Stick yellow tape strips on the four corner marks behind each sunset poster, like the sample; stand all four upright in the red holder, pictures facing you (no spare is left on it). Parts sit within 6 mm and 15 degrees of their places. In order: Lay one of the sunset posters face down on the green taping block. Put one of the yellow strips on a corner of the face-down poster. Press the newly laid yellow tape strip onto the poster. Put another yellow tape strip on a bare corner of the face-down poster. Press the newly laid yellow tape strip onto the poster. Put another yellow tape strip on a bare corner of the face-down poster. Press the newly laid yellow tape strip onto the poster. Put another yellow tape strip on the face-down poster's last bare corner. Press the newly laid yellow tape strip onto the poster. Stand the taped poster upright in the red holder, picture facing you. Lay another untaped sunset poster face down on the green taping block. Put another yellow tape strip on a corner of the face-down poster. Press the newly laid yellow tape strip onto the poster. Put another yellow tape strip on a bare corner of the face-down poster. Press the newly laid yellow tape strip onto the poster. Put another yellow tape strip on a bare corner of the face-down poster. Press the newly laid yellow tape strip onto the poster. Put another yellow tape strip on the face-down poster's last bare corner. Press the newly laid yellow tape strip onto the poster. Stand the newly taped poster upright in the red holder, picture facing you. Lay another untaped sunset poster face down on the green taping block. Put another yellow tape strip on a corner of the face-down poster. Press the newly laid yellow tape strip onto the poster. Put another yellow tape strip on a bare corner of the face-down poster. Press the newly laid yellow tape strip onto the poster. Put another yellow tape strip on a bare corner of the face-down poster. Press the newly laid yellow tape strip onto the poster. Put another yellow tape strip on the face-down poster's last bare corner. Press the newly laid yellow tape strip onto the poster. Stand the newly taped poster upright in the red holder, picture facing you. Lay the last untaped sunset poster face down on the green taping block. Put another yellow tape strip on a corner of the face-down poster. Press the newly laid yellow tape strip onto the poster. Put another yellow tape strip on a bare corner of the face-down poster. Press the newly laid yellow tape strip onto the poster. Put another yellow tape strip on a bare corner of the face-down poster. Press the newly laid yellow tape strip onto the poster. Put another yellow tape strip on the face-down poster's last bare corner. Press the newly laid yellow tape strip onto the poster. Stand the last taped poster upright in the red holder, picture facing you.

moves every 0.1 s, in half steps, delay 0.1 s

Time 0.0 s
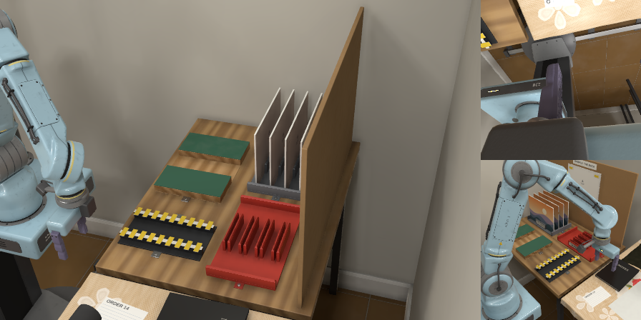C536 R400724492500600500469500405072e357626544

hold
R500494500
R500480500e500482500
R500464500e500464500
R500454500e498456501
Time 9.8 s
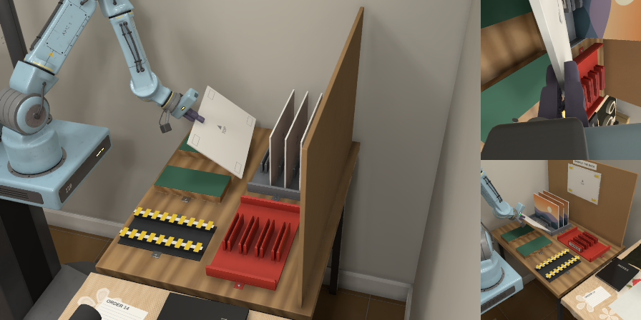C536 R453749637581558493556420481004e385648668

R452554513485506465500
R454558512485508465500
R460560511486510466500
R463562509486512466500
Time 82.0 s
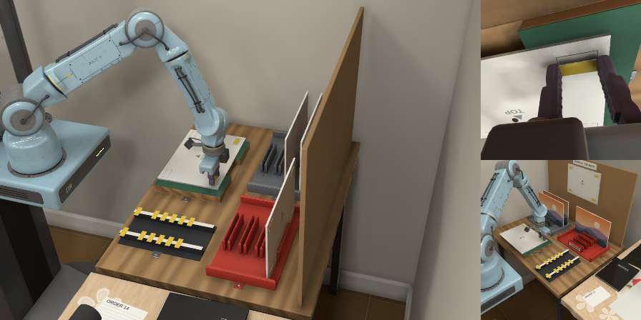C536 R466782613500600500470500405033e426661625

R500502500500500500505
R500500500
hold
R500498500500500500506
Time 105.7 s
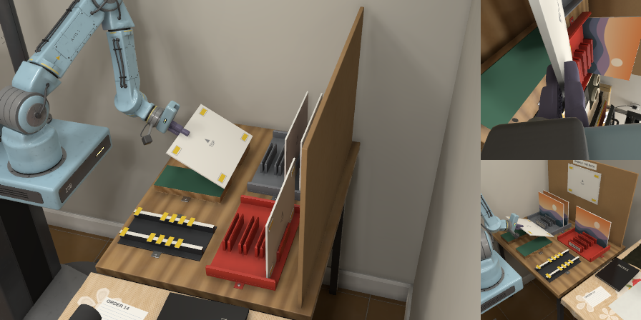C536 R447750627578557475555418483004e391646662

R533444439512500538500
R534450434513500536500
R533454428512500535500
R533460421511500536500
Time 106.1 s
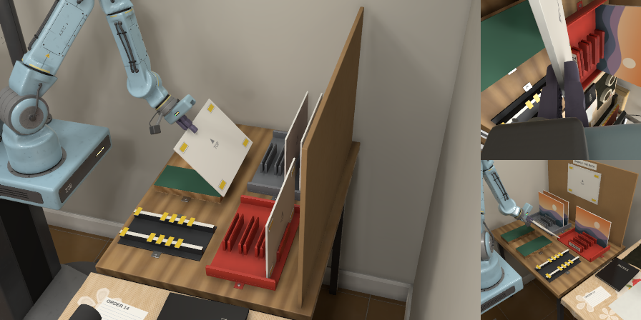C536 R454741614562576480573435477004e392627634

R534464415511500536500
R536468410512500535500
R536474407511500533500
R537478401511500529500e524504414
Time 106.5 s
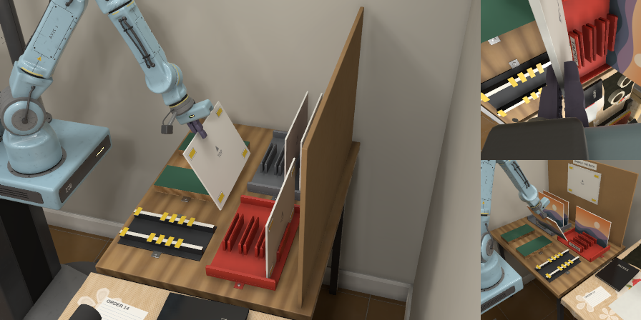C536 R462733594539591487587459473004e395621612

R537484401510500527500e531516424
R538488406508500524500
R541490404507502522500
R547494405507502519500
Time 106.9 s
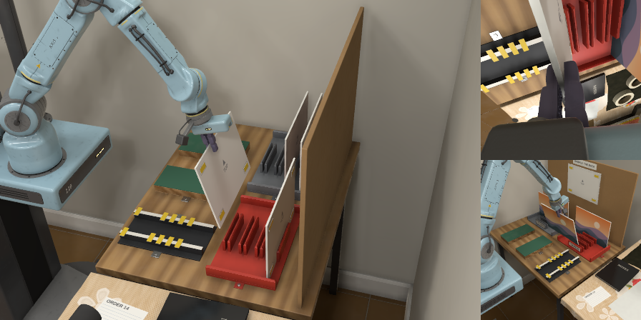C536 R470730572521597493593478471004e403626597

R554498410506500517500
R562500414506500517500
R569504422505500516500
R570504435505500511500
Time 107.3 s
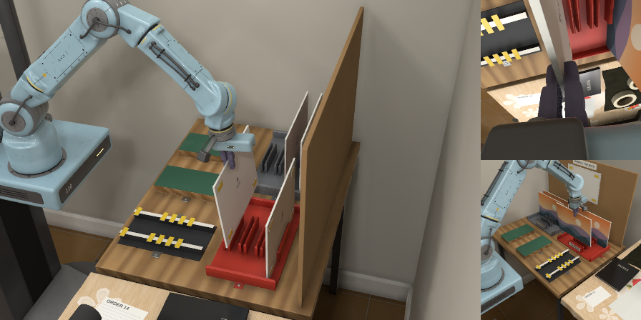C536 R484730553508600497595492470004e415639584

R569506448504500510500e556582465
R562506456503500508500
R555506463501500506500
R540502473502500503500
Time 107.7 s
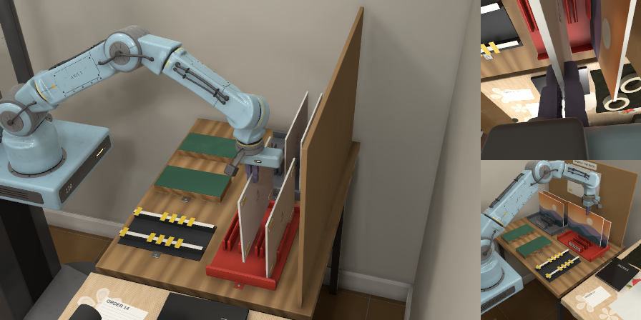C536 R497732543501600500595499470004e426657576

R519500488
R504500500
hold
hold
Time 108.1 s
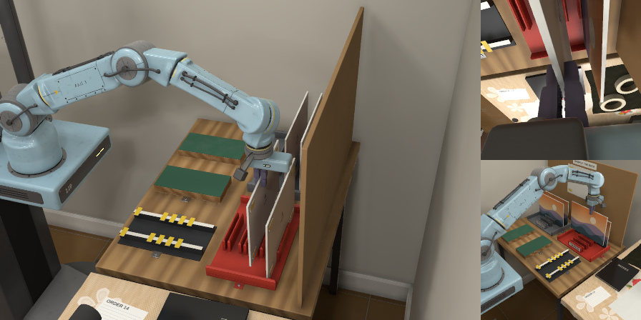C536 R500732541501600500595499470004e428661574

hold
R498510501
R498520501
R498526501
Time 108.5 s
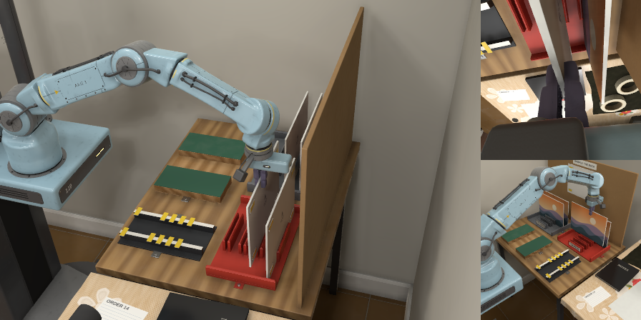C536 R500734542501600500595499470004e428662574

R500526500
R500534500
R499542498
R499538498
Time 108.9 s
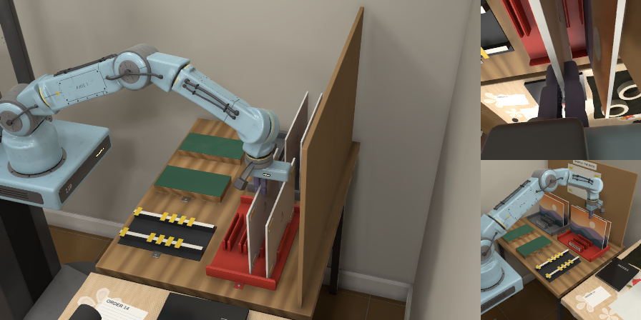C536 R499743542501600500595500470004e429665574

R500524500
R500512500
R500504500
hold
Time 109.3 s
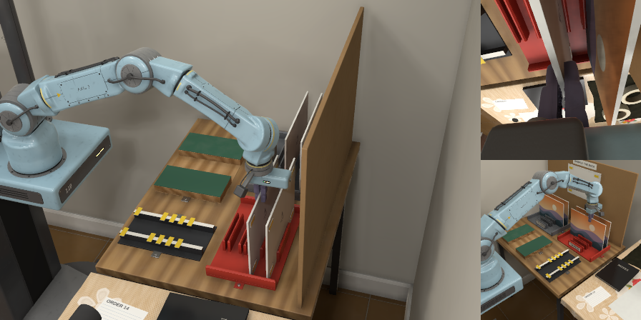C536 R499745542501600500595499470004e430666574

hold
R500502500500500500510
R500502500501500502504
hold
R500500500500500500500
R498496501
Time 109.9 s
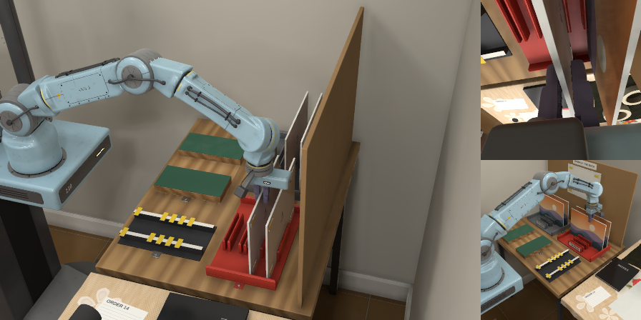C536 R499745542500600500595500470010e430666573

R498492501
R496480500
R497462499
R504452518500500500510
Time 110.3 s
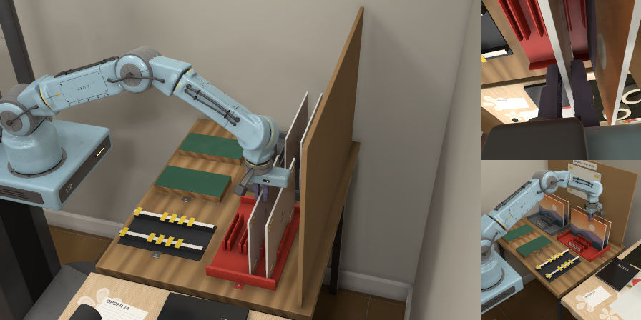C536 R499740542500600500595500470010e429663574

R515456547
R525470574
R530486590
R531500599
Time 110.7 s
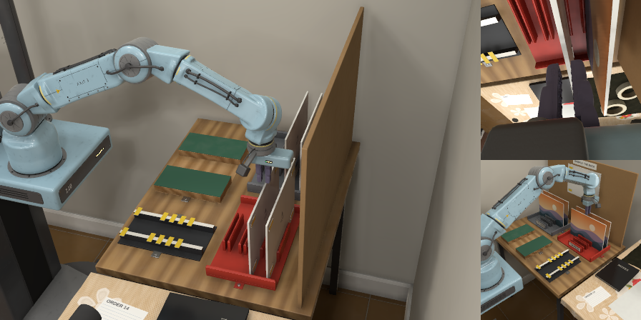C536 R503733553500600500595500470010e429661582

R533502602e516518560
R533500602
R533502602
R532502598
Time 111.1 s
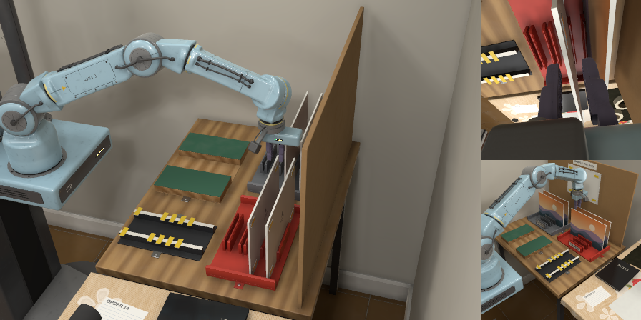C536 R510734576500600500595500470020e433666594

R531502599
R527502589
R523502571
R514500541
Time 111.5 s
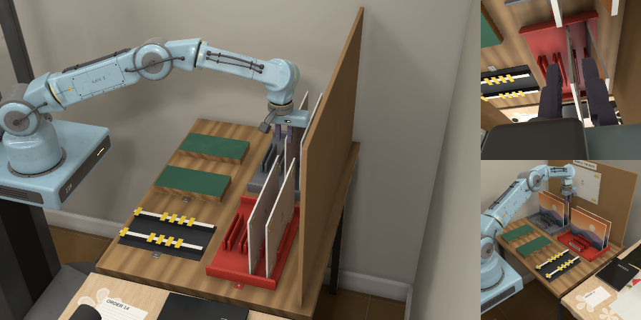C536 R516734596500600500595500470020e436675602

R505500516
hold
hold
hold
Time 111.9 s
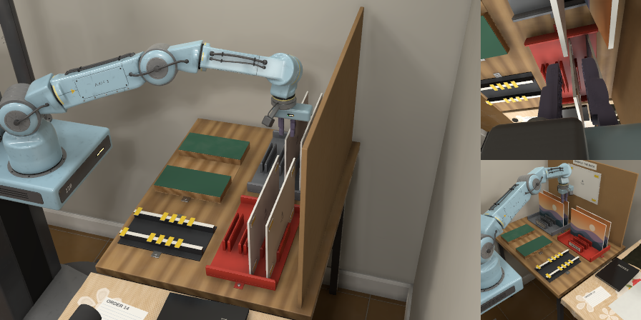C536 R518734600500600500595500470020e436677603

R500500500 B500508500
B500523500
B500539500
B500548501
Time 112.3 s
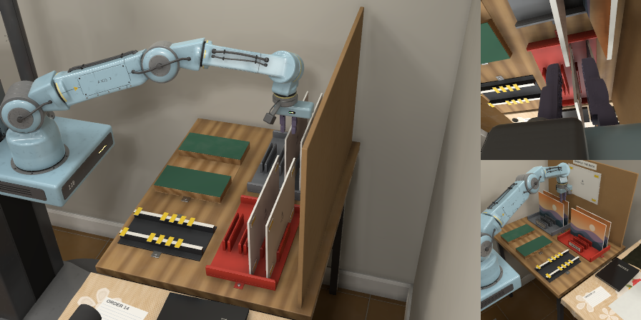C536 R520734608500600500595500470020e439677612

B500549500
B500543500
B500531500
B500516500
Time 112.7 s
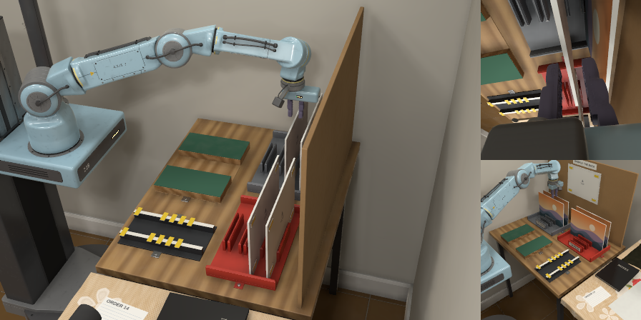C536 R526734627500600500595500470020e445677630

hold
hold
hold
hold
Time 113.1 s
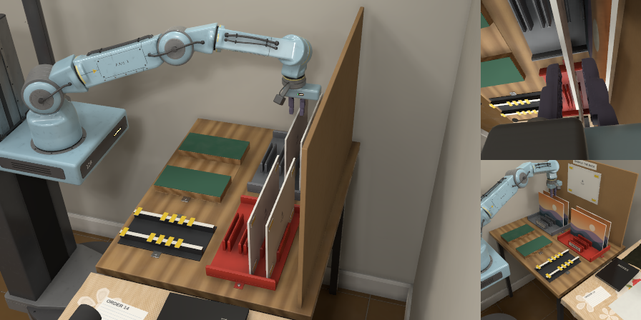C536 R526734627500600500595500470020e445677630

hold
R500524500
R501546502
R504550502
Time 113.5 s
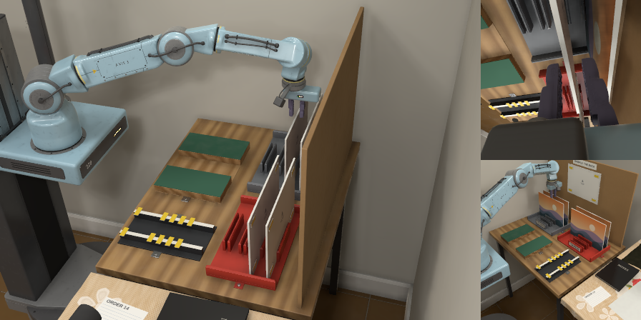C536 R526739627500600500595500470020e446679631

R506538499
R503522498
R502508499
hold
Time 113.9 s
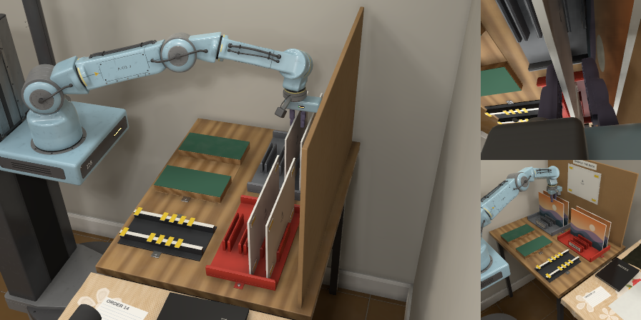C536 R527745627500600500595500470020e446682630

R500500500500500500480
hold
hold
hold
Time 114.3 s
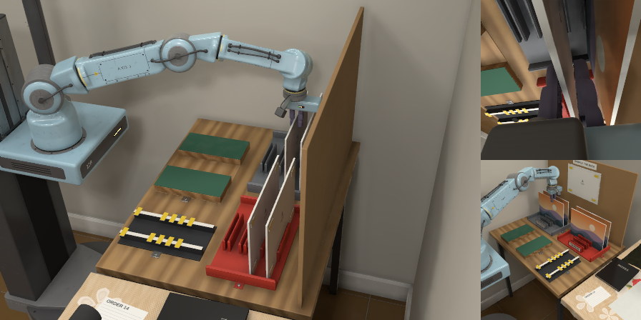C536 R527745627500600500595500470005e447683630

hold
hold
R500496500
R498478501
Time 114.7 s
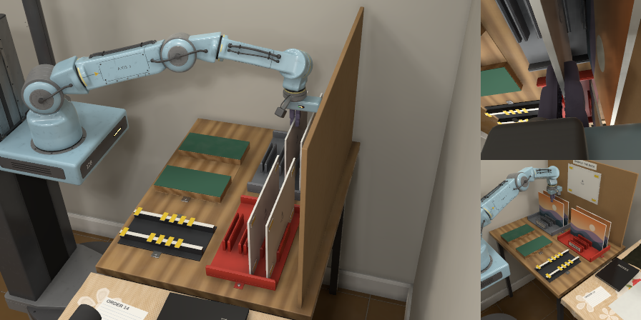C536 R527744627500600500595500470004e446682630

R494460501500500496500
R486448504496500490500
R478448509495500489500
R464462513495500489500
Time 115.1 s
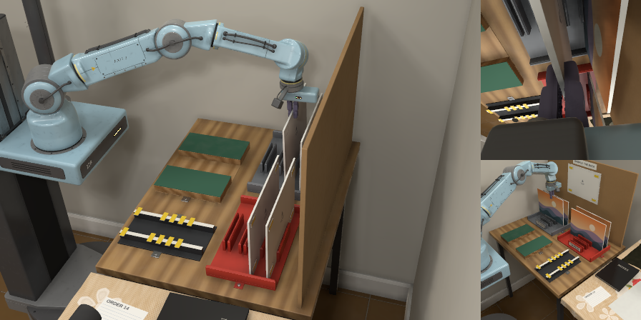C536 R524734628506600498595494470004e442668633

R448480516495500489500
R437490520497500488500
R428494524498500489500
R420496524496500490500
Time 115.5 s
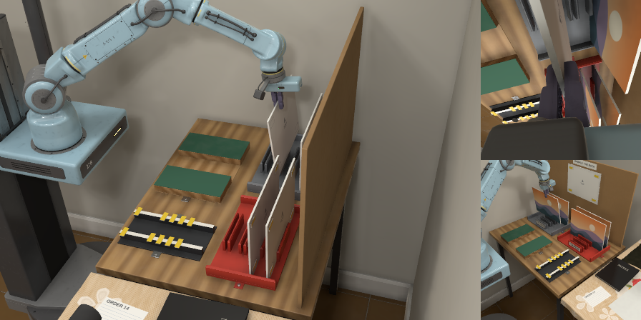C536 R511731633515599496594485470004e430647639

R413498526495500489500e433428537
R411498527495500489500
R427498522496502490500
R446500515497500495500
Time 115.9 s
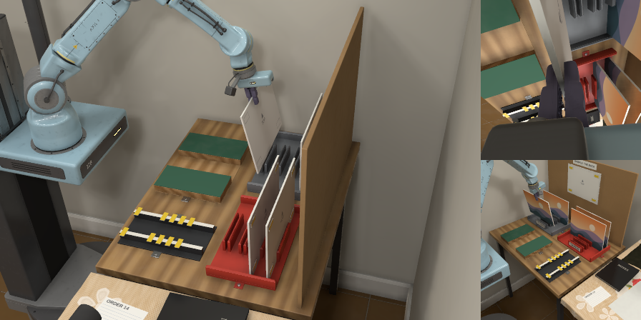C536 R493731638524597493592475470004e416633646

R470500509499500498500
hold
hold
hold
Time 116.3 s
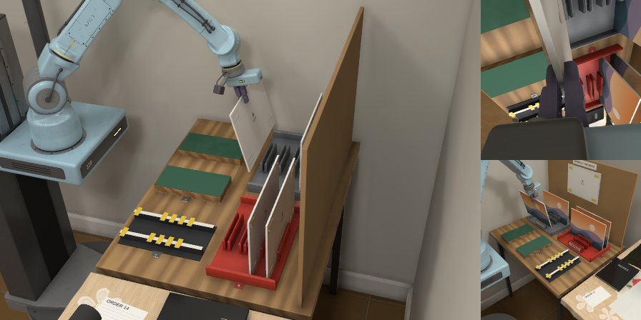C536 R489731639524597492592474470004e413631647

B500498500
B500491500
B500477500
B500462500
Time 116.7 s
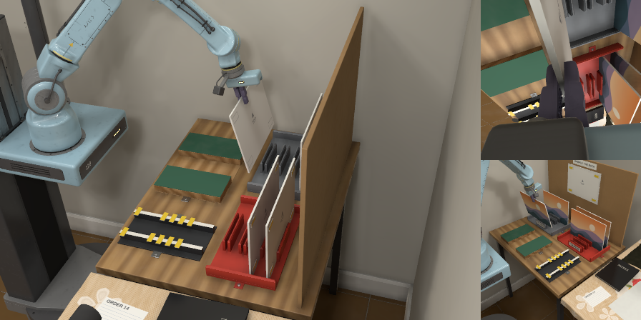C536 R488731636524597492592475470004e412631643

B500453500
B500451500
B500456500
B500467500
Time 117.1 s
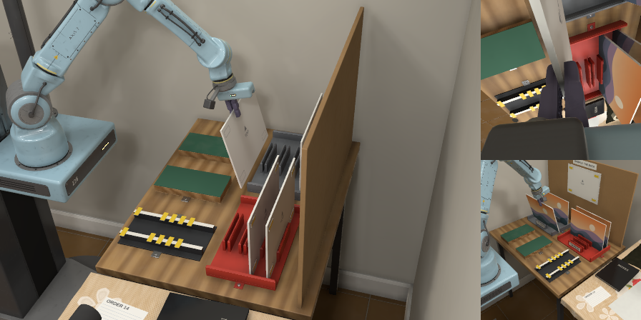C536 R482731615524597492592475470004e405631623

B500484499
hold
hold
hold
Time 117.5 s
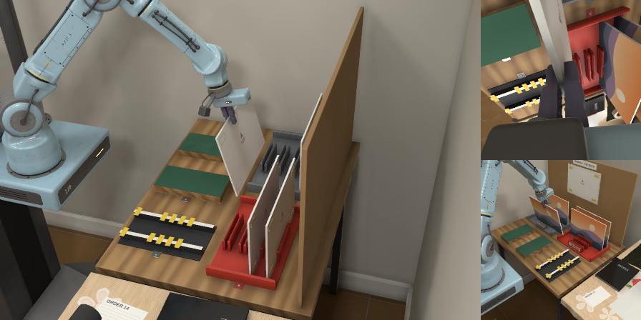C536 R481731611524597492592475470004e404631619

hold
hold
R485504507497500492500
R468508513494500483500
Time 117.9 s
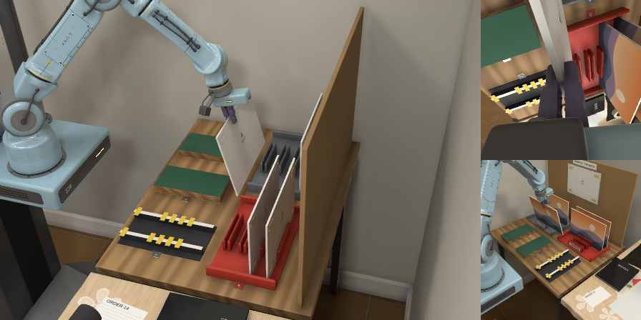C536 R479731612526596492591472470004e403630620

R452510521491500475500
R440516525490500469500
R436520530488500465500
R436524533488500465500
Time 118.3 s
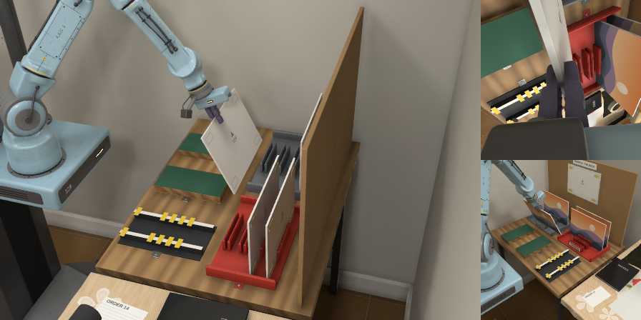C536 R467735617547587485583450473004e392627633

R442530536488500465500
R445534537488500465500
R449538539487500464500e460566617
R453542539488500462500e460584617
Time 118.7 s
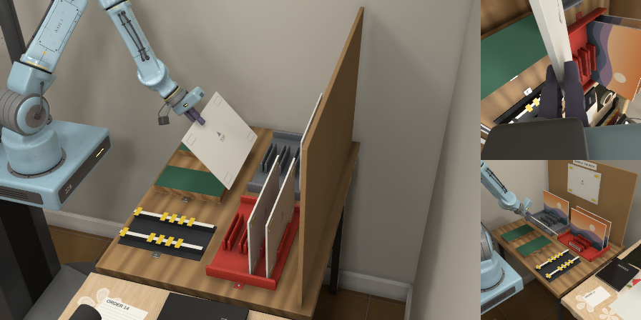C536 R455742625568570478566428478004e382637658

R455546537488498465500e453604621
R456548539488498465500e440622620
R461550536488500465500
R465552534490500466500
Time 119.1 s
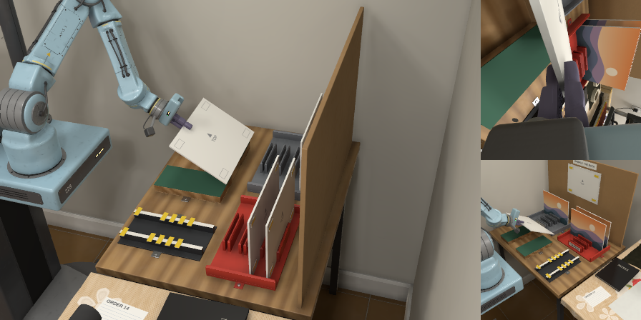C536 R445752633584547473545412486004e370663684

R467558530489500464500e433644575
R468566525489500464500e455636549
R471572518489500467500e470630531
R472576515489502467500e460638523
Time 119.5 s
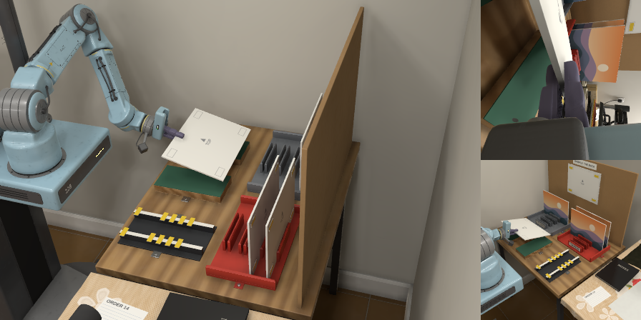C536 R439766639593520471520402494004e358693696

R477574512490502469500
R480574510492500472500e463624502
R487560506495500484500
R496542500500500496514
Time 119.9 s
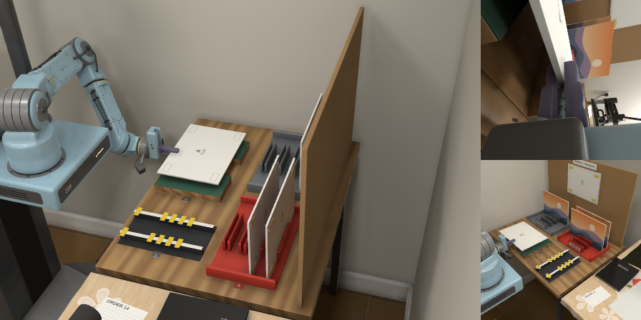C536 R434781641595500470500400500004e351719697

R498520501
R500508500500500500500
hold
hold
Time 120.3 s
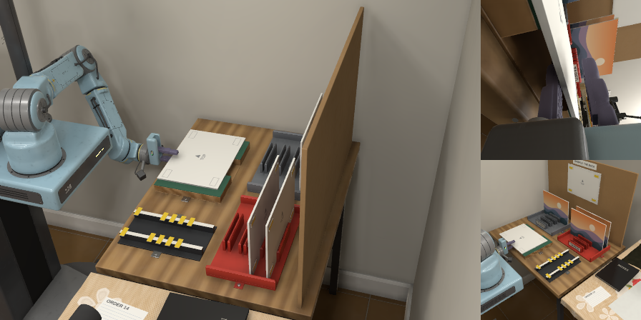C536 R434784641595500470500400500020e350722696

hold
hold
hold
R501498502
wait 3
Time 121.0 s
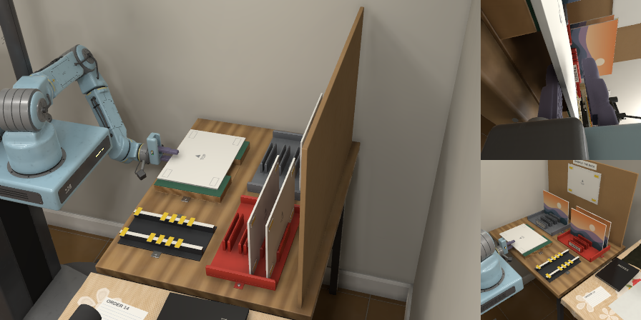C536 R434784641595500470500400500020e351722696

R484508505e501494502
R469512510501502502524e504484502
R456500513508504502500e499464506
R454488512515508505500e499446506
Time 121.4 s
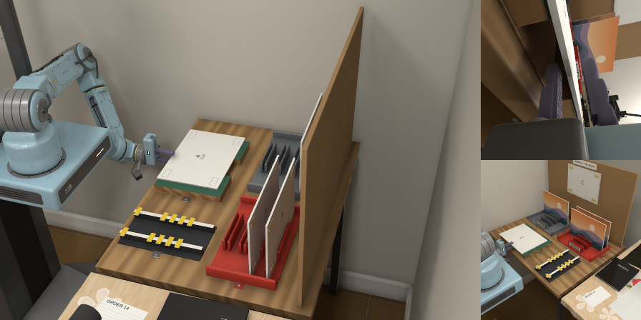C536 R428785643595502469501400498020e351718697

R469480507523514507500e512428504
R491472501530516510500
R501470497532518510500
R502470496532518510500
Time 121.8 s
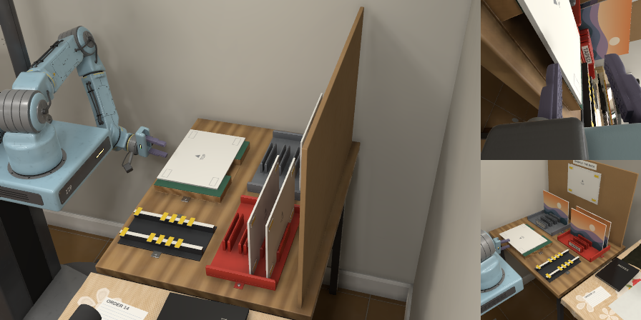C536 R424779644590515460506403477044e355700697

R503472493533518512500
R504474488532518513500
R505480478532518513500
R507484470532518513500
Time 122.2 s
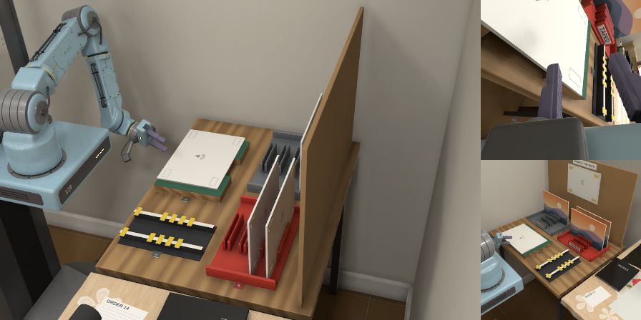C536 R425774641582534454510413452044e365682692

R509488461530518514500
R510490456529516517500
R510490451529516517500
R510490451531518516500
